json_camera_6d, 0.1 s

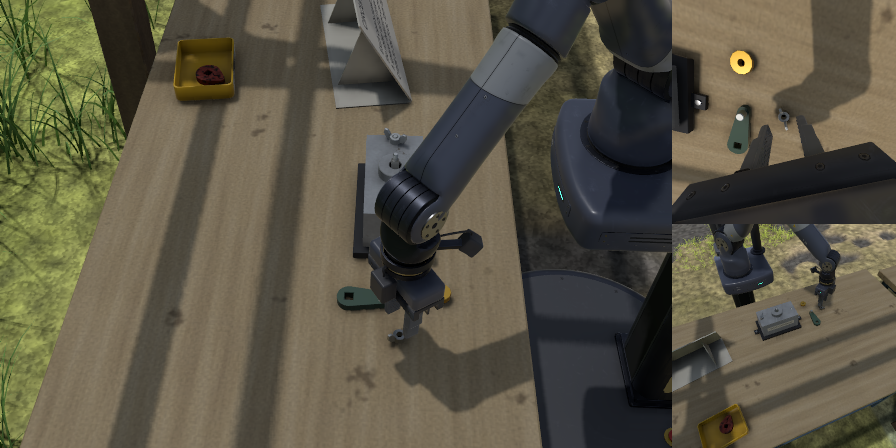R 91 128 1091, 1 66 75, 49 65 -58, 36. Base. Camera 958, -1 -66 -75
{"arm": {"position": [0.091, 0.128, 1.091], "rotation": [0.870, -0.372, 0.323, 0.492, 0.650, -0.580], "gripper": 0.036}, "base": [0.000, 0.000, 0.000]}

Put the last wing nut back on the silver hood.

{"arm": {"position": [0.091, 0.132, 1.096], "rotation": [0.872, -0.370, 0.322, 0.490, 0.650, -0.581], "gripper": 0.036}, "base": [0.000, 0.000, 0.000]}
